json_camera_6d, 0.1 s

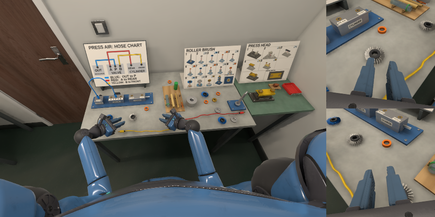R -1 59 821, -66 -15 73, 55 -76 34, 23. L -259 80 806, 56 -25 79, 69 67 -28, 24. Base. Camera 804, 0 -56 -83
{"right": {"position": [-0.001, 0.059, 0.821], "rotation": [-0.506, -0.629, -0.590, 0.552, -0.762, 0.339], "gripper": 0.023}, "left": {"position": [-0.259, 0.080, 0.806], "rotation": [0.462, -0.702, -0.542, 0.691, 0.668, -0.276], "gripper": 0.024}, "base": [0.000, 0.000, 0.000]}

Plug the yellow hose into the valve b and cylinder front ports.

{"right": {"position": [0.027, 0.058, 0.818], "rotation": [-0.623, -0.588, -0.515, 0.480, -0.808, 0.342], "gripper": 0.023}, "left": {"position": [-0.259, 0.082, 0.802], "rotation": [0.577, -0.680, -0.452, 0.627, 0.724, -0.287], "gripper": 0.024}, "base": [0.000, 0.000, 0.000]}
